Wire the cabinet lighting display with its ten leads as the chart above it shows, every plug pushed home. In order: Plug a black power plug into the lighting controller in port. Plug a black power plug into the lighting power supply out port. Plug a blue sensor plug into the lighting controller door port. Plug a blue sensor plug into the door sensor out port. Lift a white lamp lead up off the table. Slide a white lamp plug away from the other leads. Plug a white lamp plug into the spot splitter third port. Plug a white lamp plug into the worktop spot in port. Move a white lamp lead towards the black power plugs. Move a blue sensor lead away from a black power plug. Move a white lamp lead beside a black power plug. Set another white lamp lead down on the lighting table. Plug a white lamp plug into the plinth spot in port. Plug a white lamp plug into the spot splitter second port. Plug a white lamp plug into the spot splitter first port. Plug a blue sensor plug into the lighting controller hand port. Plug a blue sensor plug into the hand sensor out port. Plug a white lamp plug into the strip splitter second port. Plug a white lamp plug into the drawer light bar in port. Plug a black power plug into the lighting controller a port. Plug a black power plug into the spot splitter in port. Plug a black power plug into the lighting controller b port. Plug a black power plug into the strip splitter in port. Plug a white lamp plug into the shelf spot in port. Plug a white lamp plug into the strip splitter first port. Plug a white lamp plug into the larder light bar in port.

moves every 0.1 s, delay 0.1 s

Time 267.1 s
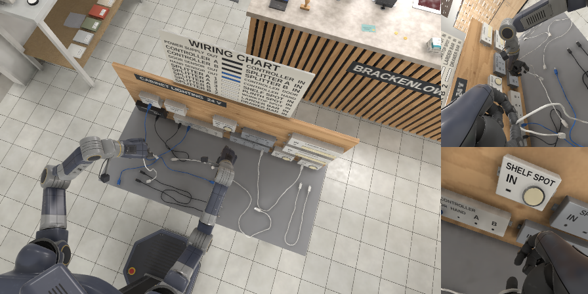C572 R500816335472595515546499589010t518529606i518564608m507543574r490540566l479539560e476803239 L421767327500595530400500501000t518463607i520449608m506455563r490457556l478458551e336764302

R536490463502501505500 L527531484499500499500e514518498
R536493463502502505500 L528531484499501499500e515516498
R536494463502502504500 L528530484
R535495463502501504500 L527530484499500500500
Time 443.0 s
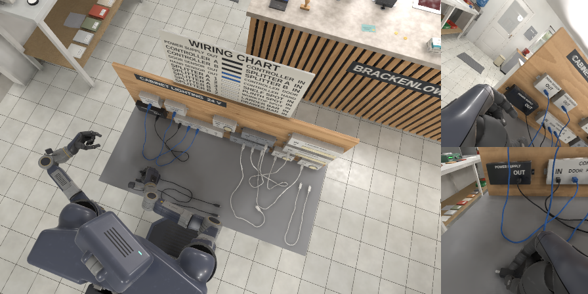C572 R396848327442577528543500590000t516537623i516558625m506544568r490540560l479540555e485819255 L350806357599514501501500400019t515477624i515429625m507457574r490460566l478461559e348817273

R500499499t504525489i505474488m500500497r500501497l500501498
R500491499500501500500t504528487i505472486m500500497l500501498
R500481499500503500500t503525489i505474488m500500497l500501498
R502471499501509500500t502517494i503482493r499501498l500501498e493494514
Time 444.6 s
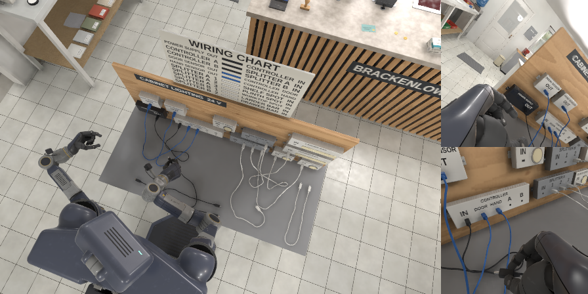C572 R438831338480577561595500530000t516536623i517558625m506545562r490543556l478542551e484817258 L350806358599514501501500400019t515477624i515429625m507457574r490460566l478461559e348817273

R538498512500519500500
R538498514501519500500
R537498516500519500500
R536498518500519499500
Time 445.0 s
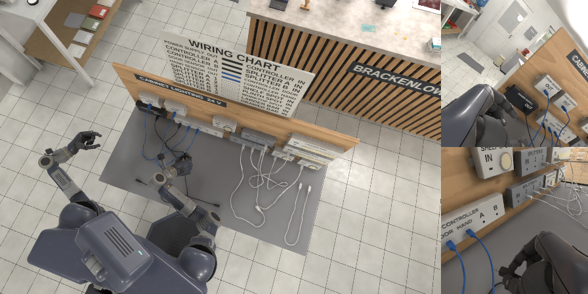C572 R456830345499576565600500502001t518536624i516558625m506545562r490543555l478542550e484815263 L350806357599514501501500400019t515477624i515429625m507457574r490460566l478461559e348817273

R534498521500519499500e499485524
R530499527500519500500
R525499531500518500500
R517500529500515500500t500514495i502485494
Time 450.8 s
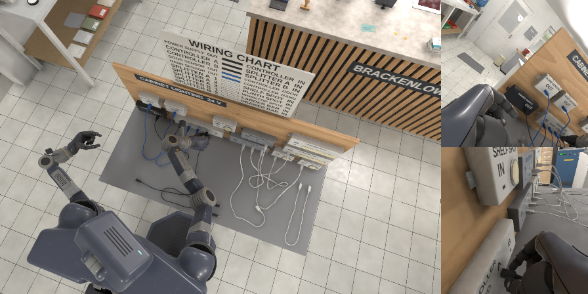C572 R478830373523576561594499465004t514533624i516561626m506545562r490543555l478542550e477798284 L350806358599514501501500400019t515477624i515429625m507457574r490460566l478461559e348817273

R496487480t501496500i499506500m500500501r500499501l500500501
R490485471500495500500t500490500i499509500m500499505r500498504l500498504e512514486
R484488465500489500500m500497506r500497505l501497504e515519479
R477494466500485500500t500493501i500505500m500500506r500498506l500499504e511520477
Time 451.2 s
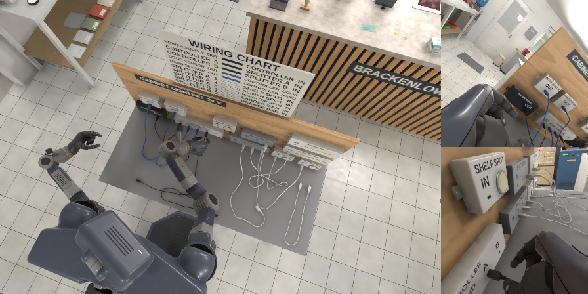C572 R473825362518576562596499473015t515526624i515568625m507544566r490541559l478540554e482805277 L350806358599514501501500400019t515477624i515429625m507457574r490460566l478461559e348817273

R471499471500483500500m500500503l501500502
R468502474500482500500m500500502l500500502
R467503476500482500500m500500502r500500502
R467504477500482500500m500500502r500500502l500500502
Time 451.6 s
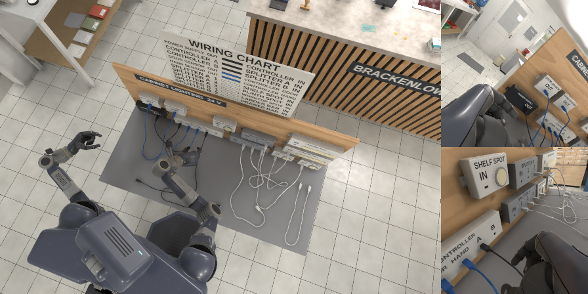C572 R459825350501576565600499499018t515523624i515570625m507543570r490540563l478540556e484812267 L350806357599514501501500400019t515477624i515429625m507457574r490460566l478461559e348817273

R466504477500482500500m500500502r500500502
R466504477500482500500m500500502r500500502l501500502
R466504478500482500500m500500502r500500502e502506488
R466504479500482500500m500500502
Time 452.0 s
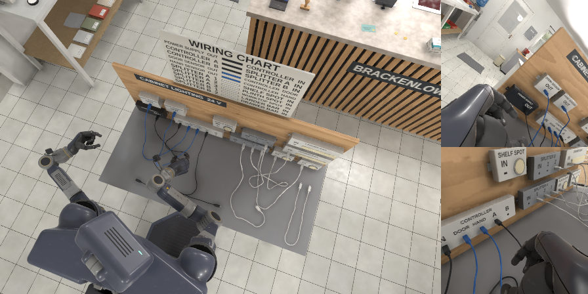C572 R443827341483576563596499527018t515523624i515571625m507543572r490540565l479540558e485816260 L350806357599514501501500400019t515477624i515429625m507457574r490460566l478461559e348817273

R466505480500482500500m500500502l500500501
R465505479500482500500
R465505479500482501500
R465505480500482501500
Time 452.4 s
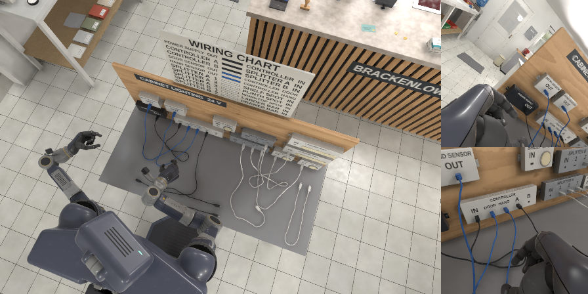C572 R426829332467576556585499552018t515523624i515571625m507543574r490540566l479539559e484819255 L350806357599514501501500400019t515477624i515429625m507457574r490460566l478461559e348817273

R466505480500482500500
R466505480500482500500e501501497
R466506480500482500500
R466507480500482501500
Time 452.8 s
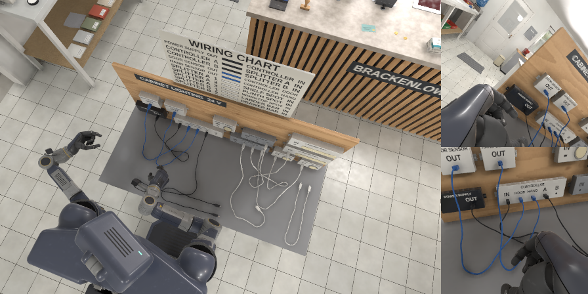C572 R410832323454577545568499573018t515523624i515571625m507543574r490540566l479539559e484819253 L350806357599514501501500400019t515477624i515429625m507457574r490460566l478461559e348817273

R465508480499482501500
R467510481500482500500
R470512483500483500500
R480516488500488500500e503500499
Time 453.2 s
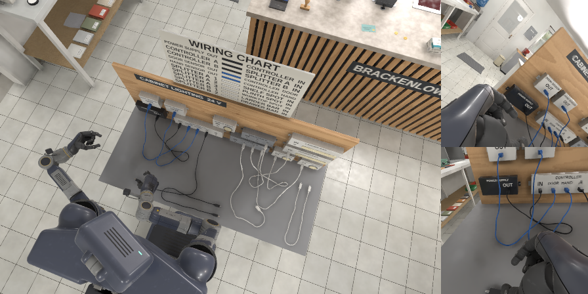C572 R395837315443577530547500589018t515523624i515571625m507543574r490540566l479539559e483820252 L350806357599514501501500400019t515477624i515429625m507457574r490460566l478461559e348817273

R491518494500492500500e505501496
R498513497500496501500e504502495
Re502501498
hold
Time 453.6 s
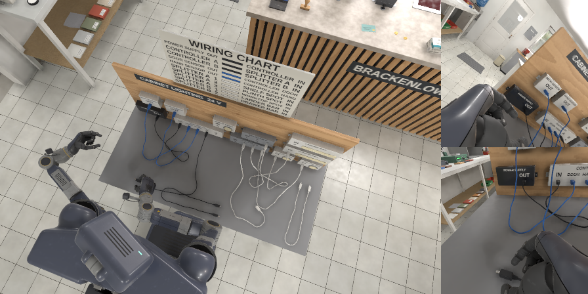C572 R392842313441576526540500592018t515523624i515571625m507543574r490540566l479539559e485820251 L350806357599514501501500400019t515477624i515429625m507457574r490460566l478461559e348817273

hold
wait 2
R501499500
hold
hold
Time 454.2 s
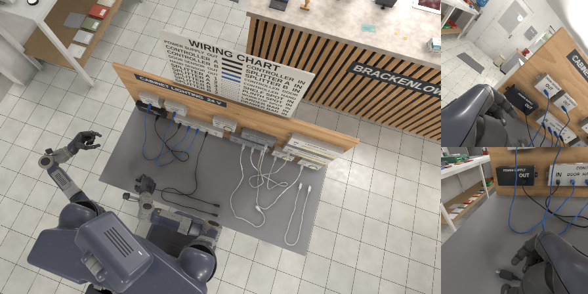C572 R392842314441576526540500592018t515523624i515571625m507543574r490540566l479539559e485820251 L350806357599514501501500400019t515477624i515429625m507457574r490460566l478461559e348817273

R501500499
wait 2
R499503503500501500500
R497506507500503500500t500501500
R498509505500503500500t500507499i500494499m500500499r500500499
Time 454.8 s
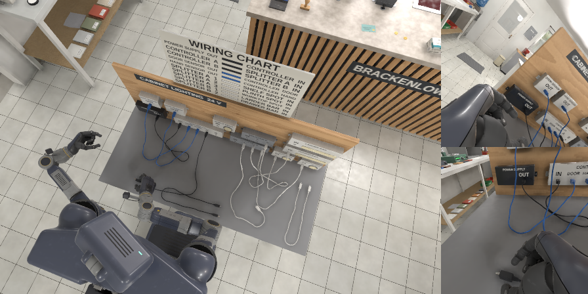C572 R392844316441576527542500591018t515523624i515571625m507543574r490540566l479539559e484819253 L350806357599514501501500400019t515477624i515429625m507457574r490460566l478461559e348817273

R500511501t500504500i500497500m500501500r499500500
R501510498t500504499i500496499r500500499
R501507498t501511497i501489497m500500498r500500498l500500498
Rt500503500i500497500m499500500r501500500l500499500
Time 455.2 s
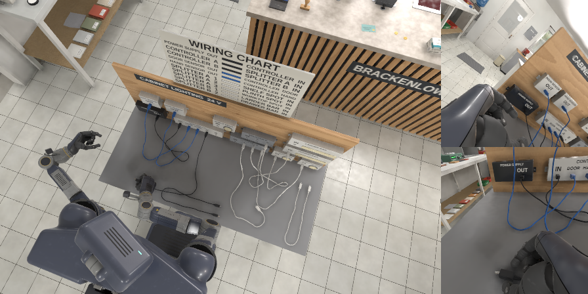C572 R392848316442576528543500590009t515530623i516565624m507544573r490540565l478540559e484820252 L350806357599514501501500400019t515477624i515429625m507457574r490460566l478461559e348817273

R500501499t501509498i501492498m500500498r500500498l500500499
R500500499t501513496i502488496m500500497r500500497l501500498
hold
Rt500504499i501496499m500500497r500500497l501501497
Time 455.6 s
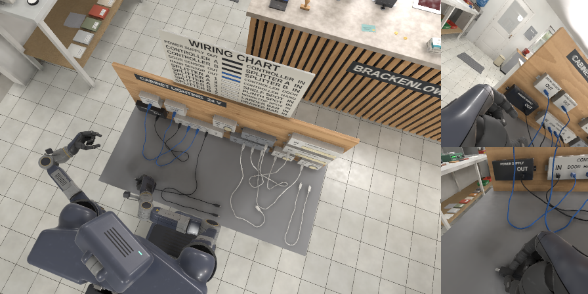C572 R391848316442576528543500590000t516536622i516559623m507544570r490540562l479539557e483820252 L350806357599514501501500400019t515477624i515429625m507457574r490460566l478461559e348817273

Rm500500497r500500497
Ri500496499m500500497l500501498
Rt500505499i500495499m500500497r500500497l500500498
Rm500500497l500500498
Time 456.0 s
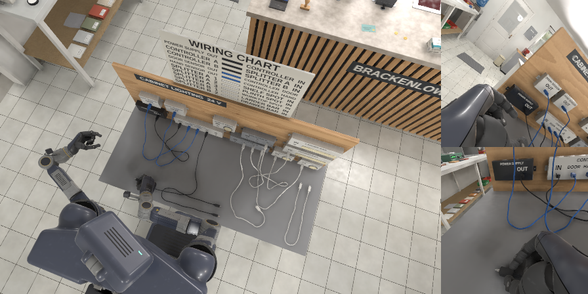C572 R391848316442576528543500590001t516536623i516560624m507544567r490540559l479540554e483820252 L350806357599514501501500400019t515477624i515429625m507457574r490460566l478461559e348817273

R501498499t500507498i501492498m500500497r500501498l500501498
R501490499500501500500t500508497i501491497r500501498l500501498
R501480499500503500500t501510497i502490497m500501498
R505471499500507500500i502490497r499501499l500501499
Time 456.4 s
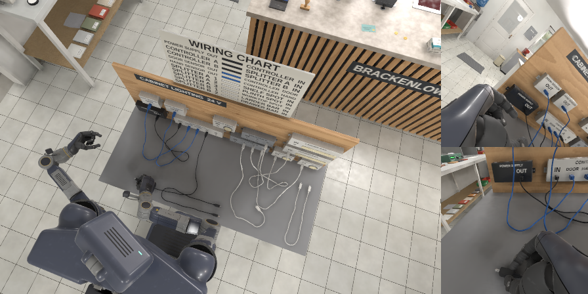C572 R392844316442576529545500589001t516536623i516559624m507544564r490541557l478541552e483819253 L350806357599514501501500400019t515477624i515429625m507457574r490460566l478461559e348817273

R512468500500512500500
R528476505500515500500t501511496i501488496r499502499e499499503
R543486509500517500500t501515495i502485494e508503490
R550492510500517500500t502518494i503482493e511506481
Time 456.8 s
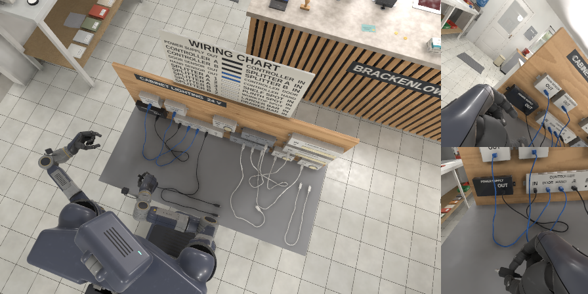C572 R403834319450577540563500578001t516536623i516559624m507545563r490542556l478542551e483819253 L350806358599514501501500400019t515477624i515429625m507457574r490460566l478461559e348817273

R551495510501517500500t503521492i504479491e509506479
R551497511501517500500t503523490i504477489
R550497511500517499500t503526488i504474487
R550497511500517499500
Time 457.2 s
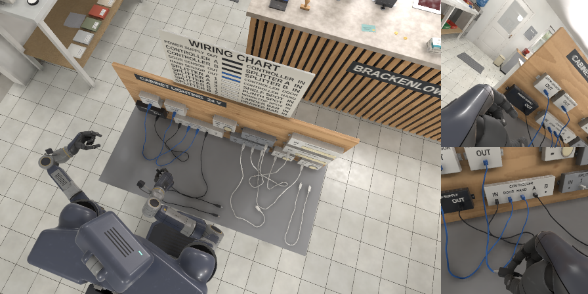C572 R426832324462577552580500559000t515537623i518559624m507545563r490543556l478542551e486822243 L350806357599514501501500400019t515477624i515429625m507457574r490460566l478461559e348817273

R550497511500517500500t504524490i503475489
R551498511500517500500t504521492i503478491
R550498511500517500500t503513495i502486495m500501499r500501499l500500499
R550498511501517500500t502511496i501489496e505499501
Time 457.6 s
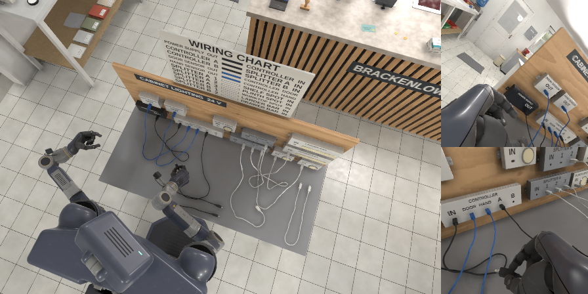C572 R449831330476577560593501537000t516537623i518559625m507545563r490543556l478542551e486823238 L350806357599514501501500400019t515477624i515429625m507457574r490460566l478461559e348817273

R550498512501518500500e506499505
R550498512500518500500i502489496e506498508
R550498512500517499500e507497511
R550498512500517499500
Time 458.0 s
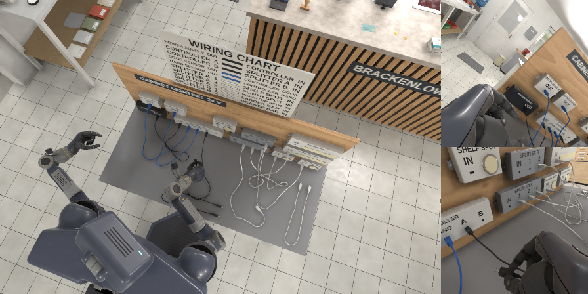C572 R471831336493576564599500511001t516536623i516559625m507546562r490543555l478542550e489822241 L350806358599514501501500400019t515477624i515429625m507457574r490460566l478461559e348817273

R550498513500517500500
R549498514500517500500
R549498514500517500500
R548498515500517500500t502513496i502487495m500499501r500500501l501500501
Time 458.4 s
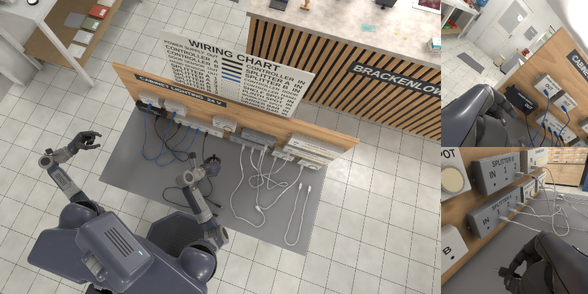C572 R494830342509576564599500486001t516536623i516559625m507546562r490543555l478542550e493820248 L350806357599514501501500400019t515477624i515429625m507457574r490460566l478461559e348817273

R546499517500516500500t502511497i502488496
R537499518500512500500t502514495i502485495
R526500518500508500500t502518493i503483493e510487522
R516500516t502521491i503480491
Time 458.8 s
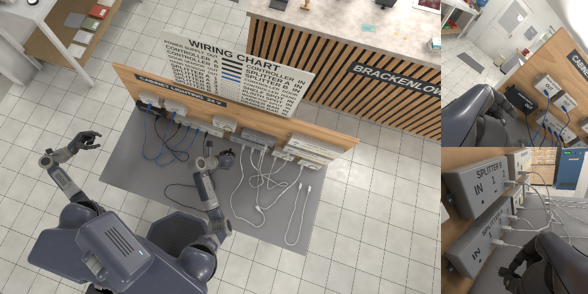C572 R510830351521577561594500467000t516536623i516559625m507545563r490543556l478542551e497815258 L350806358599514501501500400019t515477624i515429625m507457574r490460566l478461559e348817273

R509500513500502500500t501513495i502487495m500501499r500500499l500500499
R503500507t501511496i502489496
hold
hold
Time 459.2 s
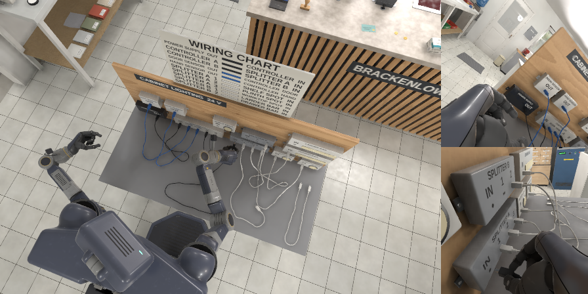C572 R513830355522577560594500465001t516536623i516559625m507546562r490543555l478542550e498812262 L350806357599514501501500400019t515477624i515429625m507457574r490460566l478461559e348817273

Rm500500501
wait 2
R500500501501498497500
R499500503501498494500
R500500503501499496500
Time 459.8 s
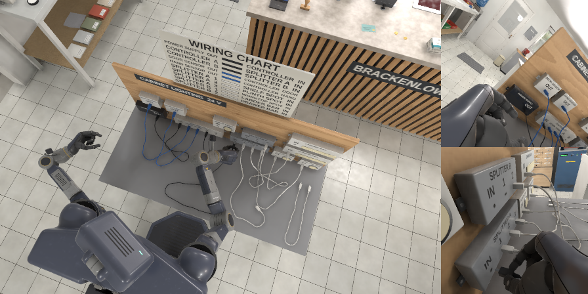C572 R513830355524575561594496467001t516536623i516559625m507546563r490543555l478542550e498813261 L350806357599514501501500400019t515477624i515429625m507457574r490460566l478461559e348817273

R501499503
R502500502
R501500501
R501499501
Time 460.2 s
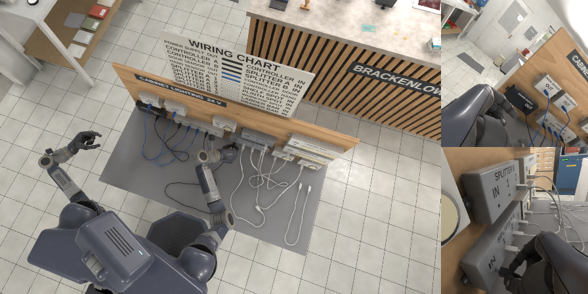C572 R513830357525575562594495467001t516536623i516559625m507546563r490543555l478542550e498812262 L350806357599514501501500400019t515477624i515429625m507457574r490460566l478461559e348817273

R501499501
R501500502500501500500t501513496i502487495l500500501
R501500504t502516494i503483493
R501500505500501500500t503519493i504480492
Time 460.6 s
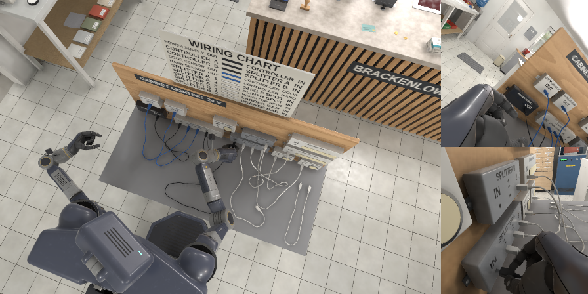C572 R513830358526575561594495466001t515536623i516559624m507546563r490543555l478542551e498811264 L350806357599514501501500400019t515477624i515429625m507457574r490460566l478461559e348817273

R502500505500501500500t503522491i504478490
Rt504524489i504475488
Rt505526488i503472486
hold
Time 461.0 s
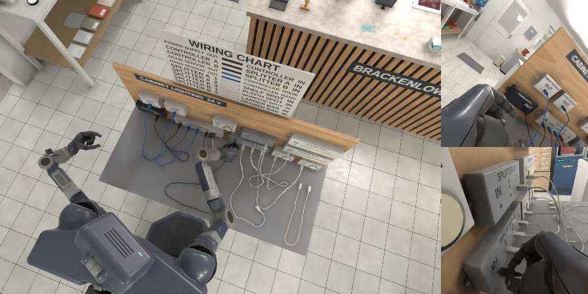C572 R514830358527575560593495465000t514538623i517559625m507546563r490543555l478542551e498811265 L350806357599514501501500400019t515477624i515429625m507457574r490460566l478461559e348817274

hold
Rt507526488
R500499503501500500500t507529486i506470485
R500498504500502500500t508531484i507469483
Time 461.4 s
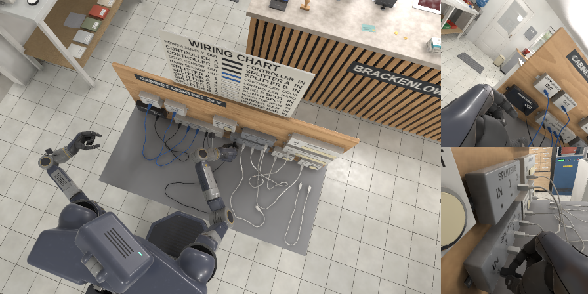C572 R513830358527575561593495465000t514537623i516559624m507546563r490543555l478542551e497810265 L350806357599514501501500400019t515477624i515429625m507457574r490460566l478461559e348817274

R499497505499504501500
R500500505499504501500i507468483
R500503505
R501501506
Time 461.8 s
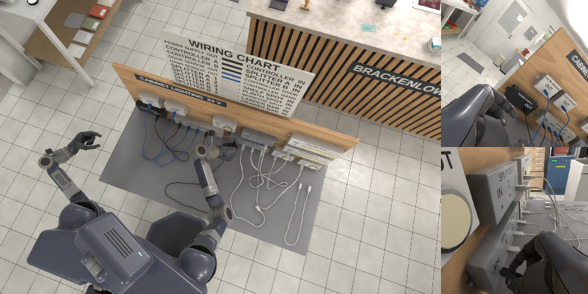C572 R513830359530576558591495460000t514538623i516559624m507546563r490543555l478542551e496809268 L350806357599514501501500400019t515477624i515429625m507457574r490460566l478461559e348817274

R502498506501500500500
R502499507
R502502507
R502502508
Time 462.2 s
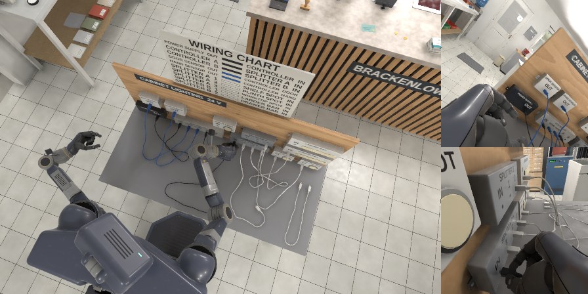C572 R513830359530576557591495459000t514538623i516559624m507546563r490543555l478542551e496808269 L350806357599514501501500400019t515477624i515429625m507457574r490460566l478461559e348817274

R502501508
hold
hold
hold
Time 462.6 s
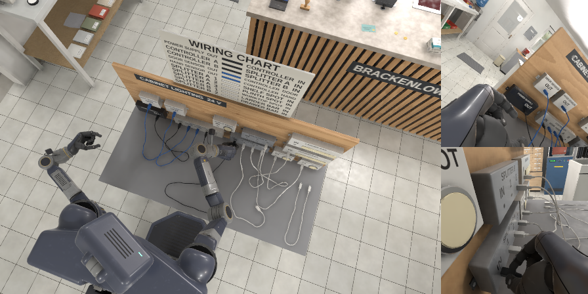C572 R513830360530576557591495459000t514538623i516559625m507546563r490543555l478542551e496808270 L350806357599514501501500400019t515477624i515429625m507457574r490460566l478461559e348817274

R504500503 L508503501500506505500
R506499500t507523490i505475488 L516505503500512509500
R506500499500500500500t502508497i501491497 L520506503501515511500
R506500498t500499500i500501500 L521506502502515511500
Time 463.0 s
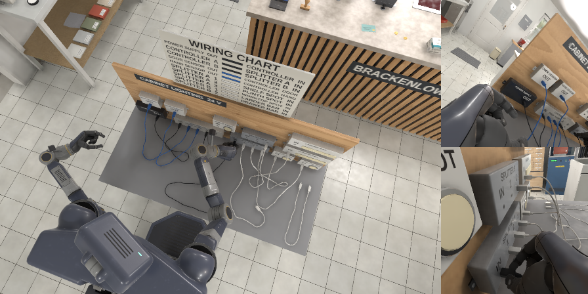C572 R514830360530576558591495459000t514537623i516559624m507546563r490543555l478542551e496808269 L355809358596524486486500401019t515477624i515429625m507457574r490460566l478461559e344815277

Rt500499500i500503500 L521505501502515511500
R504499497t501501499i500501500 L521505501503515510500
R500492488t501501499i500502500 L521505501504514510500
R496486477501499500500t501494500i499507501m500500502r500499501l500499501 L520506501504514510500
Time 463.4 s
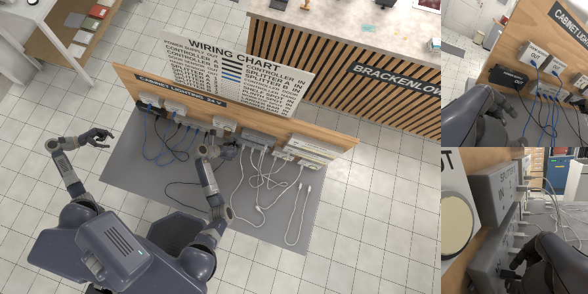C572 R514829358530576558591495459005t514533623i516561624m507546563r490543555l478542551e497809267 L364812358586540467464501407019t515477624i515429625m507457574r490460566l478461559e341811283

R495483468503494499500t501490500i499508500m500501504r500499502l501498504 L520505500504515510500
R498482463506489498500t501490501i499507500m500499505r500498506l501499503e505520457 L520505500505515510500
R508479466508486498500i500504500m499498508r500499504l501498505 L521505500506514510500
R519476471509484499500m499497505r500498507l500500503 L521506500506514509500
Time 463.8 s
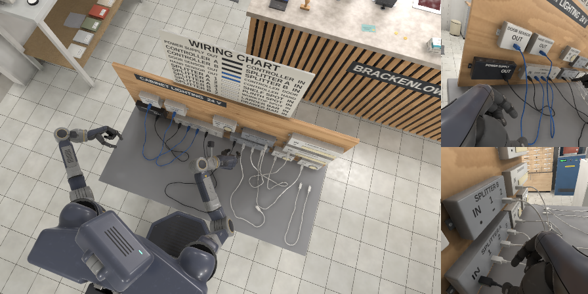C572 R514821344522571567596496473018t515524624i515569625m507545568r490541560l478540555e498818249 L372816358569555453444500417019t515477624i515429625m507457574r490460566l478461559e340808290

R526475476509484499500m499500503r500499505l500500503 L521506500507514508500
R529475478509484499500m500500502r500499504l500500502 L521506501507514508500
R530476479510484499500m500500502r500500502 L521506500508514508500e499492514
R531477479510484500500m500500502 L521506500508515508500
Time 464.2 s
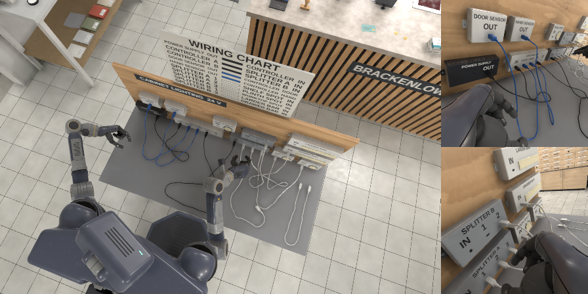C572 R525809335504561579600498497018t515523624i515570625m506543572r490540565l478540558e489823230 L380819358550567446427500432019t515477624i515429625m507457574r490460566l478461559e340805296

R531479476509483501500m500500502l501500501 L520506499508514507500
R531483473509483501500 L519505499508513506500
R530488470510484502500 L512503499505508503500
R527492468509484503500l500499501
